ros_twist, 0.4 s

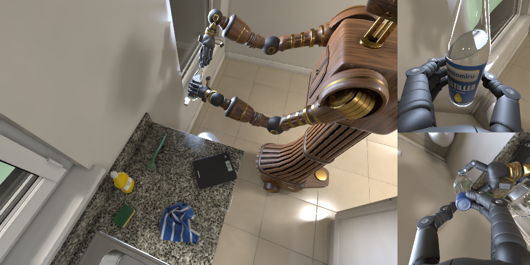R 754 -2 1199, 15 52 -84, -62 71 33, 23, tips 0 -21 144, 23 13 146, 0 20 146, -23 77 145. L 769 80 1067, 76 -53 -37, -65 -60 -48, 57, tips 0 39 144, 23 -35 147, 0 -35 146, -23 -35 147. Camera 410 861 1971, 21 -46 -86, -93 -36 -4

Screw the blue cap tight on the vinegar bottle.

right_twist: {linear: {x: 0.004, y: -0.008, z: -0.005}, angular: {x: 0.27, y: 0.97, z: -1.55}}
right_gripper: {position: 0.008}
right_thumb: {thumb_x: 0.000, thumb_y: 0.015, thumb_z: -0.009}
right_index: {index_x: 0.000, index_y: -0.011, index_z: -0.008}
right_middle: {middle_x: 0.000, middle_y: -0.011, middle_z: -0.007}
right_ring: {ring_x: 0.000, ring_y: 0.000, ring_z: 0.000}
left_twist: {linear: {x: 0.000, y: 0.000, z: 0.000}, angular: {x: 0.00, y: 0.00, z: 0.00}}
left_gripper: {position: 0.042}
left_thumb: {thumb_x: 0.000, thumb_y: 0.000, thumb_z: 0.000}
left_index: {index_x: 0.000, index_y: 0.000, index_z: 0.000}
left_middle: {middle_x: 0.000, middle_y: 0.000, middle_z: 0.000}
left_ring: {ring_x: 0.000, ring_y: 0.000, ring_z: 0.000}
